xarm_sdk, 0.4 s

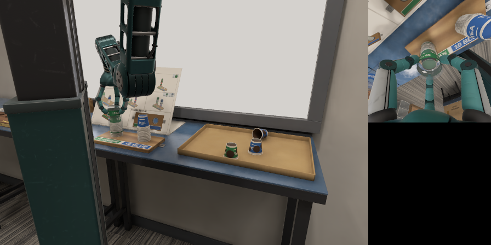R 5 394 122, -6 -8 -100, -27 -96 9, 51, tips 0 -35 152, 29 17 152, -29 17 152. Base. Camera -27 -532 356, 31 90 -31, 94 -33 -1
arm.set_servo_cartesian([4.6, 394.4, 121.8, 174.8, 2.2, -16.2])
arm.set_gripper_position(293)
arm.move_thumb(0.0, -34.5, 152.4)
arm.move_index(28.8, 16.6, 152.0)
arm.move_middle(-28.9, 16.7, 152.1)
base.move(0.0, 0.0, 0.0)

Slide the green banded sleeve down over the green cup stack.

arm.set_servo_cartesian([4.1, 394.6, 101.5, 175.0, 2.2, -16.2])
arm.set_gripper_position(209)
arm.move_thumb(0.0, -32.5, 151.4)
arm.move_index(26.8, 15.6, 151.0)
arm.move_middle(-26.9, 15.7, 151.1)
base.move(0.2, -0.1, 0.0)
